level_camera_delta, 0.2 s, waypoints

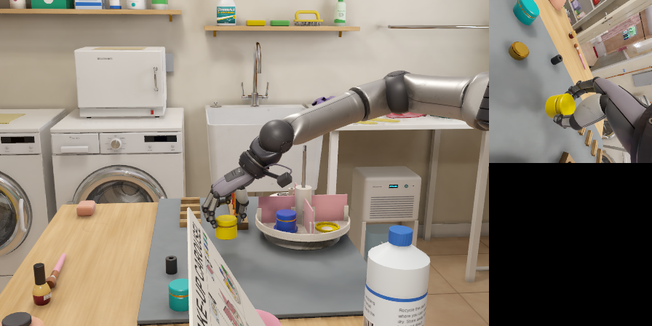R -34 404 1061, -4 98 17, -98 0 -21, 38, tips 13 14 104, 20 65 105, 5 65 105, -8 34 51. Base. Camera 486, 0 26 97, 100 -1 0

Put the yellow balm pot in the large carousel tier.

R551458484500477500485t500512498i499496499m500495499r500500499 B500501500
